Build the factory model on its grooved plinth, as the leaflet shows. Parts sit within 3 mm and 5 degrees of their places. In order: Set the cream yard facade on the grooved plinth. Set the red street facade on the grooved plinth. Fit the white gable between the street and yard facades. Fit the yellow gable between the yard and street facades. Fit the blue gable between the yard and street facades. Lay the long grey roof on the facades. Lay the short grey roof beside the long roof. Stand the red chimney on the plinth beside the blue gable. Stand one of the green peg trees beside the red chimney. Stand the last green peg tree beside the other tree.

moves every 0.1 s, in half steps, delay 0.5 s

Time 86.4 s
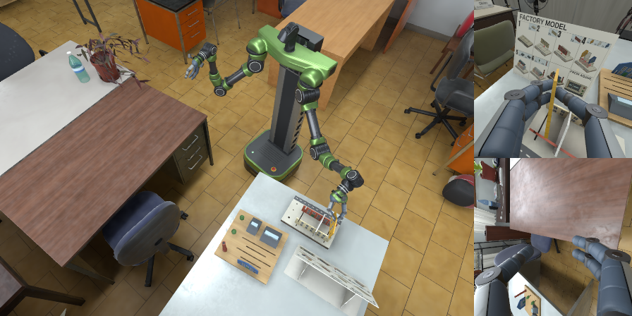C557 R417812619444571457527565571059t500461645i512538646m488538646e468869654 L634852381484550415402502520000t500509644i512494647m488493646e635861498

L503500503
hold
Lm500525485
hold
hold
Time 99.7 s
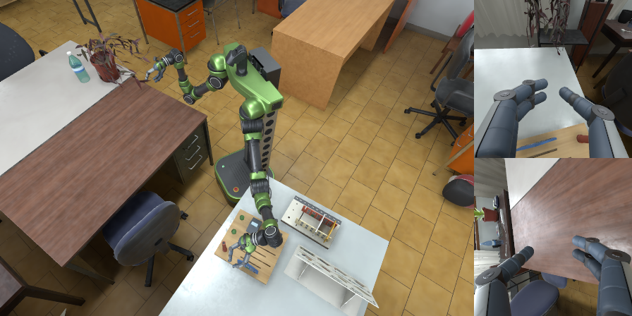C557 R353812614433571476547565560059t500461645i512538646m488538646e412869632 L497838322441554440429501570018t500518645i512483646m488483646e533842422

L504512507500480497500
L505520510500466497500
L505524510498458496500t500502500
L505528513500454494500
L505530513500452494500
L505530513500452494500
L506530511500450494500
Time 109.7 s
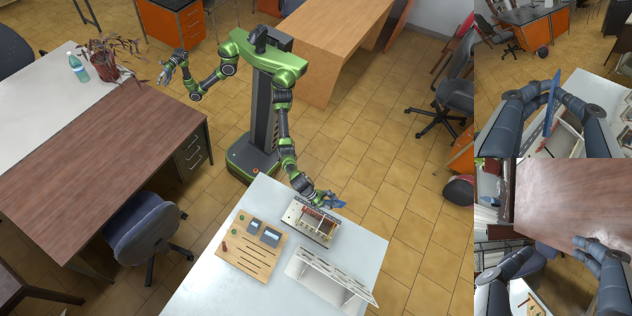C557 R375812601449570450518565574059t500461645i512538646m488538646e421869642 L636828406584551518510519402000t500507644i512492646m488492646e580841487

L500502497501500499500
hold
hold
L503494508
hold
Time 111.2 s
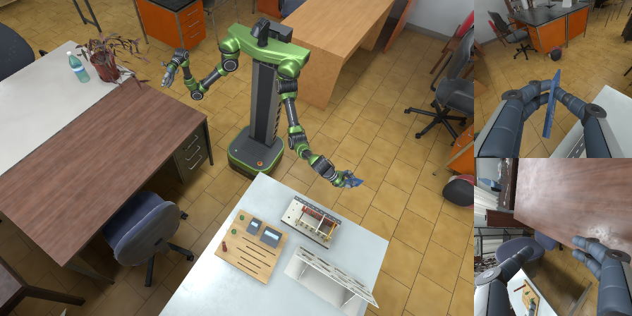C557 R380812599454571446511565575059t500461645i512538646m488538646e422869644 L657828428583550526518520404000t500508644i512492646m488492646e594841504

L460520493499544504500
L457522493499546504500
L457520493497548503500
L459522492497548503500
L460520493497548503500
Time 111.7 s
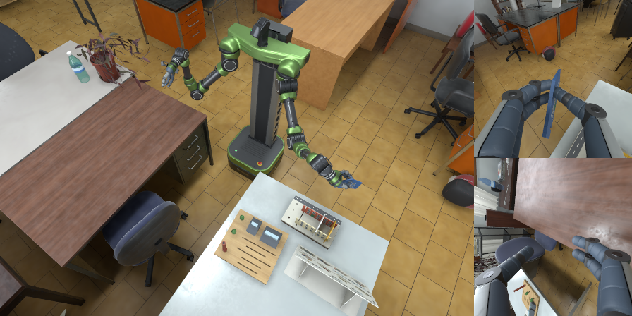C557 R380812599454571446511565575059t500461645i512538646m488538646e422869644 L653831427585551512503519402000t500508644i512492646m488492646e593848507

L461522491499548504500
L459522492499548504500
L460522490499548504500
L460522490497546503500
L461520491497546503500
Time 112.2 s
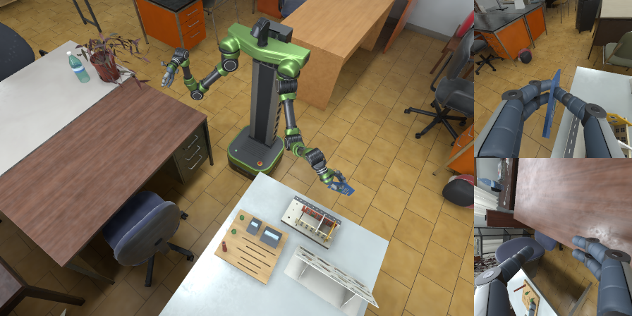C557 R380812599454571446511565575059t500461645i512538646m488538646e422869644 L645835424584553485472518406000t500508644i512492646m488492646e592857513

L461522491497548503500
L461520491497548503500
L461524491499548504500
L461522489499548504500
L461522489499548504500
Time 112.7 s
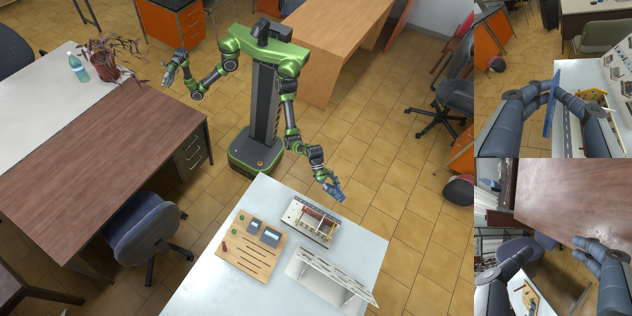C557 R380812599454571446511565575059t500461645i512538646m488538646e422869644 L636840421573554457442516420000t500508644i512492646m488492646e593865520

L463522490499548504500
L463522490497548503500
L463522490497548503500t500477487
L461522489499548504500
L461522489499548504500
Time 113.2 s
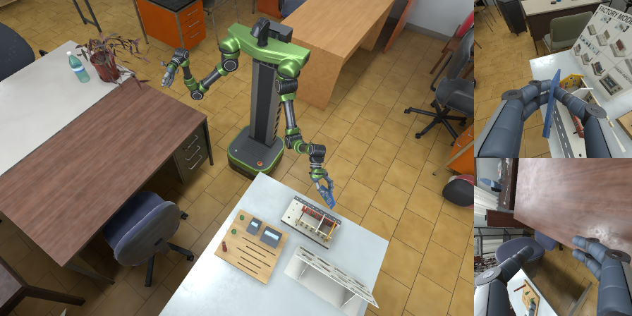C557 R380812599454571446511565575059t500461645i512538646m488538646e422869644 L626845418550555433416513448000t500508644i512492646m488492646e596870526

L463522487499548504500
L463522487499548504500
L463520487497550503500
L463520487497550503500
L463522487497548506500
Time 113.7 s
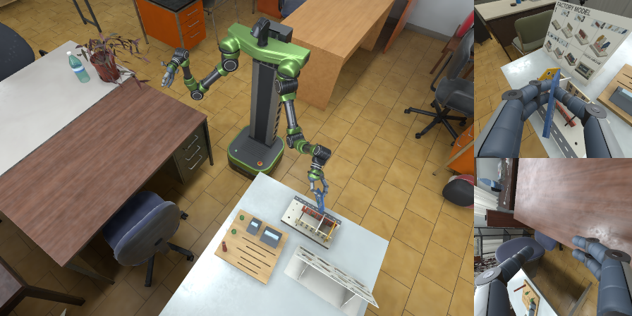C557 R380812599454571446511565575059t500461645i512538646m488538646e422869644 L618850415526555421404511476000t500508644i512492646m488492646e599871528

L463522487497548506500
L463520487499548504500
L466520487497546503500
L470516488499538501500
L477512492499530501500
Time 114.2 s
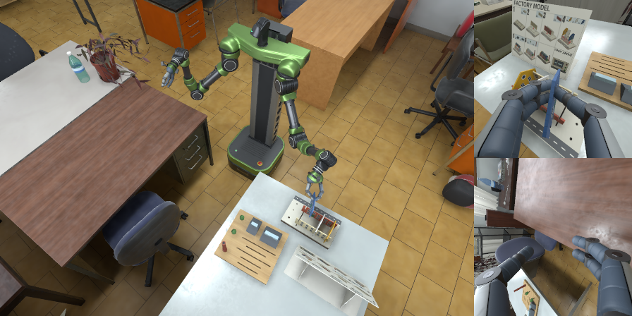C557 R380812599454571446511565575059t500461645i512538646m488538646e422869644 L609855412495554416401509511000t500508644i512492646m488492646e603868526

L484506496
L492502500499510501500i500526484
hold
L500498503500502500500
hold
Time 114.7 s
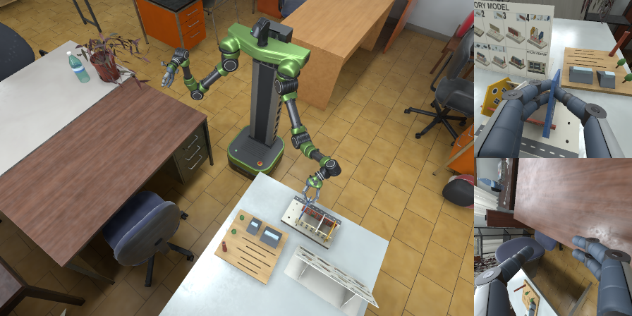C557 R380812599454571446511565575059t500461645i512538646m488538646e422869644 L601860409466553422410507543000t500508644i512492646m488492646e606860520

hold
L501498501500498500500
L504500498500494500500
L507504496500490500500
L510506495499490499500
L507506498
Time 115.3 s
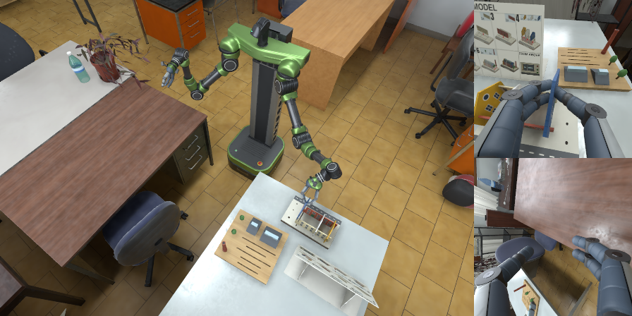C557 R380812599454571446511565575059t500461645i512538646m488538646e422869644 L600860408463552423412506547000t500508644i512493646m488492646e606859519

L503510500
L501512501500498500500
L500514503
L500512503
L500512503
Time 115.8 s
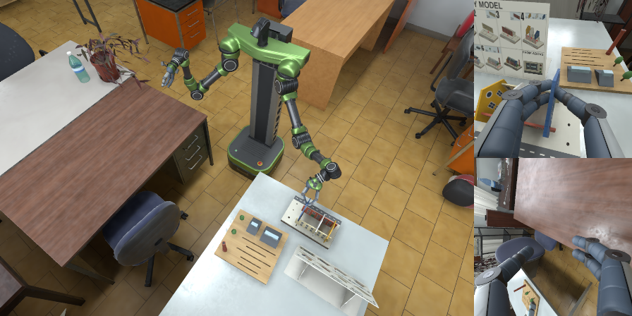C557 R380812599454571446511565575059t500461645i512538646m488538646e422869644 L601861407466552422410507543000t500508644i512493646m488492646e606860519

L501512501
L501512501
L500512503
L500512503
L500514503
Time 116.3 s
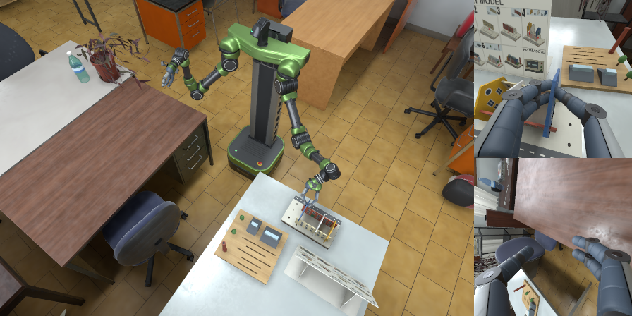C557 R380812599454571446511565575059t500461645i512538646m488538646e422869644 L601864407467552421409507542000t500508644i512493646m488492646e606861520

L500514503
L500514503
L500512503
L500512503
L500512503
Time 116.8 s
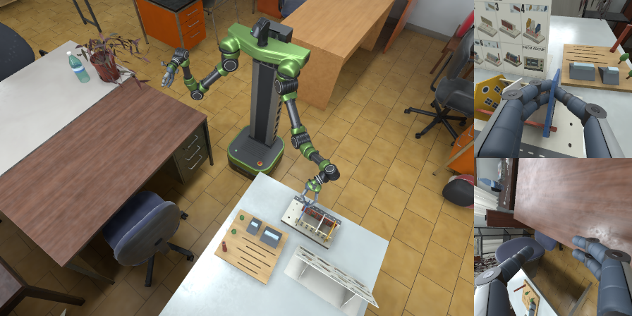C557 R380812599454571446511565575059t500461645i512538646m488538646e422869644 L601867407467552421409507542000t500508644i512493646m488492646e605862521

L501512501
hold
hold
hold
hold
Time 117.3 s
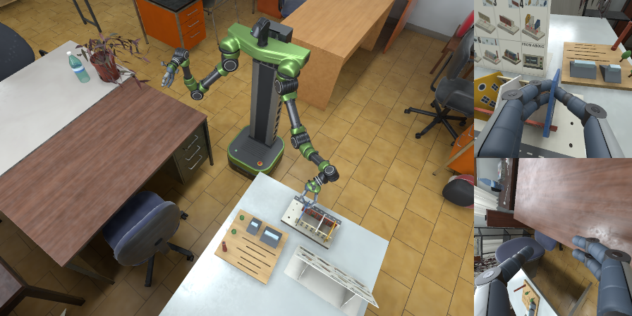C557 R380812599454571446511565575059t500461645i512538646m488538646e422869644 L601871407467552421409507542000t500508644i512493646m488492646e605863521

L499498501
L499500501497500500500
L499502501496500499500
L499506501
L499508501
L499512501
L500512503t500477488i500526484m500523487
L500512503
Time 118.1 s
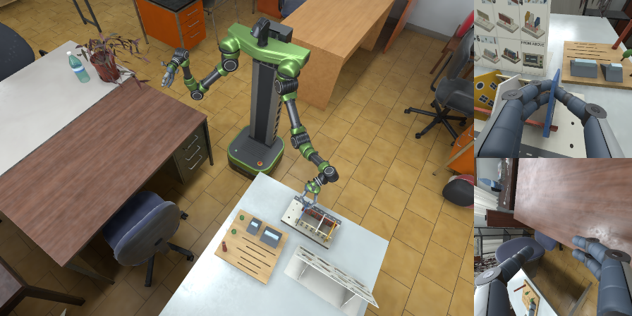C557 R380812599454571446511565575059t500461645i512538646m488538646e422869644 L601872407467552421409507542000t500508644i512493646m488492645e605863522

L500512503
L501514501
L501514501
L501512501
L500512503
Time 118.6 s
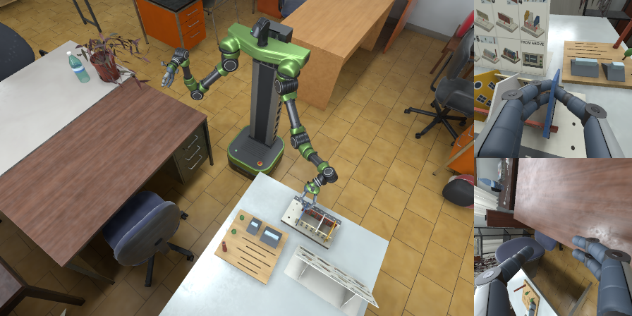C557 R380812599454571446511565575059t500461645i512538646m488538646e422869644 L601874407468551420410508542000t500508644i512493646m488492645e605864522

L500514503
L500514503
L500514503
L501512501
L501512501
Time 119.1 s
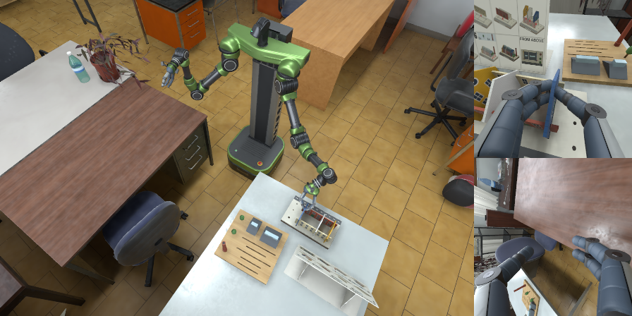C557 R380812599454571446511565575059t500461645i512538646m488538646e422869644 L601878407468551420410508542000t500508644i512493645m488492645e604865523

L501512501
L500512503
L500512503
L499510501
hold
